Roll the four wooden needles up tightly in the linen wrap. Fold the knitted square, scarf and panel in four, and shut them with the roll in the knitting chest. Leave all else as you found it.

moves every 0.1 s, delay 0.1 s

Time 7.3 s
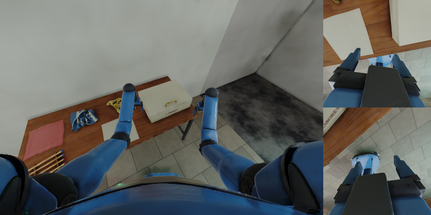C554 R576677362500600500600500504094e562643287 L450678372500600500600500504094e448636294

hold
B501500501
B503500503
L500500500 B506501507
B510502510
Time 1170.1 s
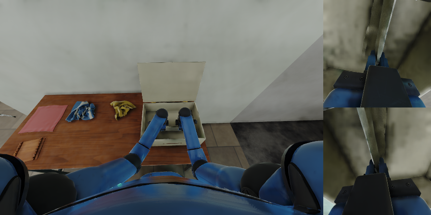C554 R537701344500600503496497600015e551652264 L501701342500600504504504400014e463647270

R500501496 L500502496499501500500
R500501495499499500500 L500502495499500500500
R500502495499499500500 L500502494498500500500
R500502495498500500500 L500503495
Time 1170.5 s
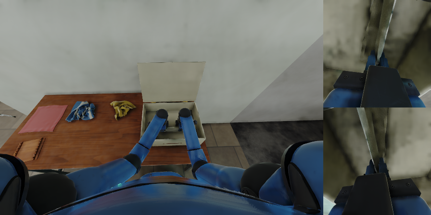C554 R537702342500600502496498600015e551652263 L501702341500600502505502400014e463648269

R500502496 L500503496499501500500
R500503497 L500503496499501500500
R500503498 L500503497
R500503498500500500510 L500503498499500500510
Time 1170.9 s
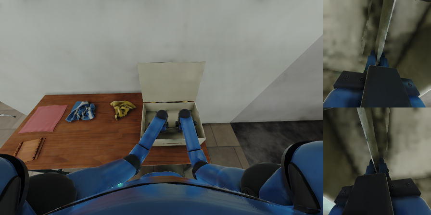C554 R537703341500600500496500600015e551652262 L501703339500600501504501400014e463648269

R500503499500500500505 L500503499499501500506
R500503500500500500509 L500503500500501500510
R500503500 L500503500
R500503500500500500507 L500503500500500500506
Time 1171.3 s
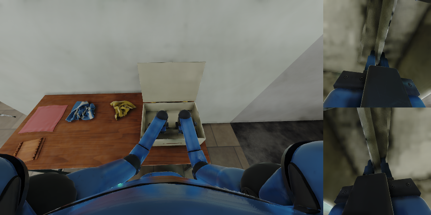C554 R537705341500600500497500600020e551653262 L501705339500600500504500400024e463648269

R500503500 L500503500
R500503500500500500508 L500503500500500500504
R500503500 L500503500
R500503500500500500504 L500503501500500500504
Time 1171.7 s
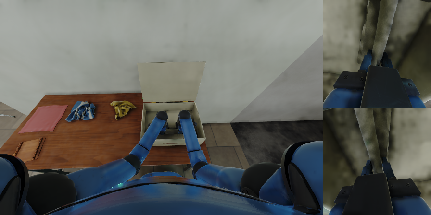C554 R537707341500600500497500600032e551653262 L501707339500600500504500400032e463648269

R500503501 L500503501
R500503501500500500504 L500503500500500500504
R500503501 L500503500
R500503500500500500504 L500503500500500500504
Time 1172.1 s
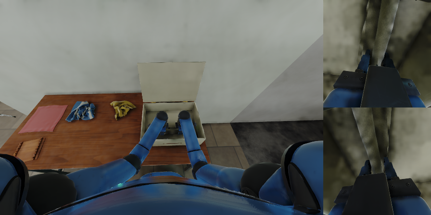C554 R537708341500600500497500600040e551652262 L501708339500600500504500400040e463648269

R500503500 L500503500
R500503500 L500503500
R500502500 L500503500
R500502500 L500502500
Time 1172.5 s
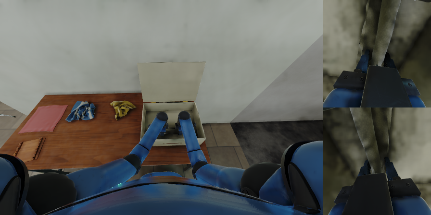C554 R537710341500600500497500600044e551652262 L501710339500600500504500400044e463648269

R500502500 L500501500
L500501500500500500503
R500501499
hold
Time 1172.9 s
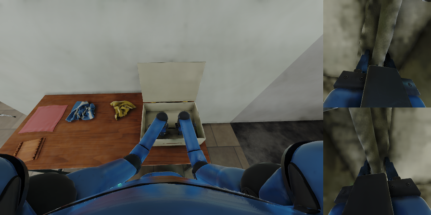C554 R537710341500600500497500600044e551652262 L501710339500600500504500400044e463648269

R500501500
hold
hold
hold
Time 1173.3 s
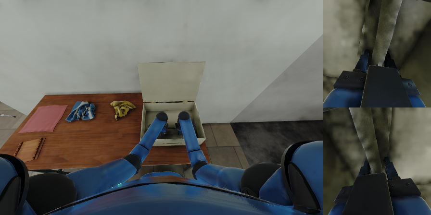C554 R537710341500600500497500600044e551652262 L501710339500600500504500400047e463648269

hold
R500500500 L500500500500500500496
R500499500
R500499500
R500499500
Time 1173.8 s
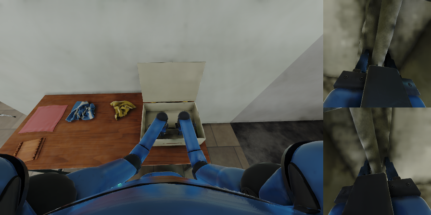C554 R537710341500600500497500600044e551652262 L501710339500600500504500400047e463648269

R500499499 L500499499
L500499498
R500500497 L500500497
R500500496 L500500497
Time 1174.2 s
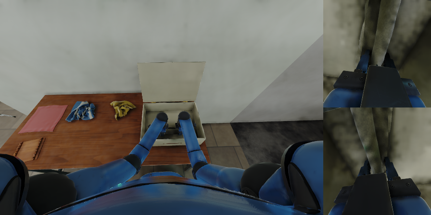C554 R538710340500600500497500600044e551653262 L501710339500600500504500400043e463648269

R500500496 L500500496
R500500496 L500499496
R500500495 L500499496
R500500495 L500500495
